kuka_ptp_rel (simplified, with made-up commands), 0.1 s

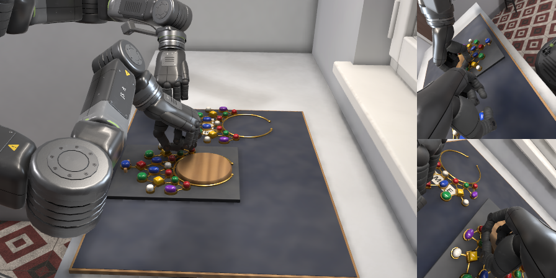R joints 80 8 -80 105 36 -95 78, 472 81 26, 0 0 -100, 99 17 0, 0, tips 17 41 106, 23 49 107, 7 44 64, -10 42 57, -22 41 52. L joints 73 67 -65 110 110 -70 -52, 422 236 45, 0 0 -100, -4 100 0, 7, tips 17 -31 106, 18 -63 108, 6 -43 74, -10 -40 66, -21 -39 60. Torso joints 184. Base. Camera 556 -702 491, -3 88 -48, 100 4 1

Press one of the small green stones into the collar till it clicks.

R: PTP_REL {A1 -0.17, A2 0.89, A3 0.13, A4 1.35, A5 0.05, A6 -0.42, A7 0.18}
R: SET_middle({middle_x 0.0, middle_y 1.0, middle_z -0.7})
R: SET_ring({ring_x -0.9, ring_y 0.6, ring_z 0.0})
L: GRIP(7.4)
